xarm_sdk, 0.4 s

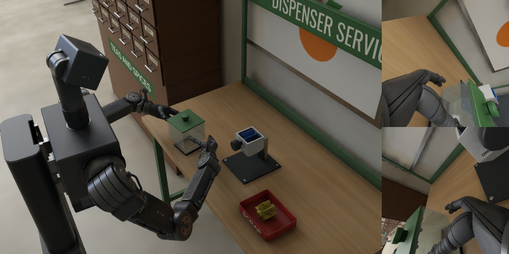R 502 199 863, -19 98 -1, 88 16 -44, 81, tips 13 -11 103, 20 89 104, 5 89 106, -8 34 55, -18 33 49. L 461 386 864, 23 -97 -1, -87 -21 45, 81, tips 12 11 103, 20 -89 104, 5 -89 105, -9 -34 55, -18 -32 50. Base. Camera 1 -973 1945, 29 73 -62, 91 -42 -7
right.set_servo_cartesian([501.9, 199.0, 862.9, -91.5, -63.7, 12.2])
right.set_gripper_position(850)
right.move_thumb(12.5, -10.7, 103.2)
right.move_index(19.9, 88.8, 104.4)
right.move_middle(4.8, 89.2, 105.8)
right.move_ring(-8.5, 33.9, 55.3)
right.move_little(-18.1, 33.1, 49.4)
left.set_servo_cartesian([461.4, 386.2, 863.7, 90.8, -63.4, 12.4])
left.set_gripper_position(850)
left.move_thumb(12.4, 10.8, 103.0)
left.move_index(20.0, -89.0, 104.2)
left.move_middle(4.9, -89.2, 105.3)
left.move_ring(-8.6, -33.9, 55.1)
left.move_little(-18.1, -32.4, 49.6)
base.move(0.0, 0.0, 0.0)

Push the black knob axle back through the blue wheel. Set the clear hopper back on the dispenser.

right.set_servo_cartesian([494.4, 227.4, 852.6, -91.5, -63.8, 12.1])
right.set_gripper_position(847)
right.move_thumb(12.6, -10.9, 103.4)
right.move_index(19.9, 89.0, 104.4)
right.move_middle(4.7, 89.2, 105.8)
right.move_ring(-8.5, 33.9, 55.2)
right.move_little(-17.5, 33.1, 48.8)
left.set_servo_cartesian([465.3, 357.5, 853.3, 90.8, -63.4, 12.3])
left.move_thumb(12.4, 11.1, 103.6)
left.move_index(20.0, -89.1, 104.2)
left.move_middle(4.8, -89.4, 105.3)
left.move_ring(-8.7, -33.9, 54.3)
left.move_little(-17.6, -32.5, 49.3)
